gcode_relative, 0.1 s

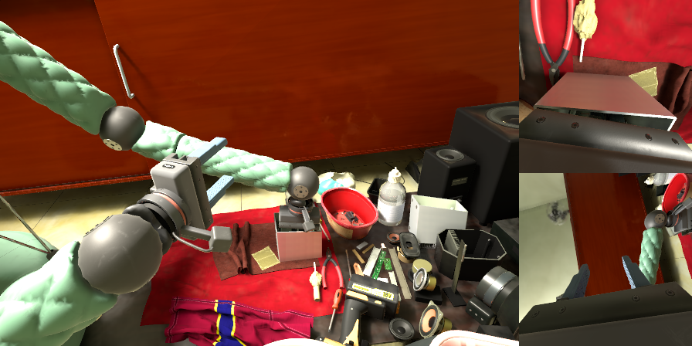R 694 -39 493, 51 86 0, 1 0 -100, 60. L 834 212 57, -12 -2 -99, -98 13 12, 5. Camera 756 -497 749, -1 85 -52, 99 -6 -10

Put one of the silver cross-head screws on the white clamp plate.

T2 G91 G1 X-0.2 Y-0.6 Z-0.2 A0.0 B0.0 C0.0 S0.0
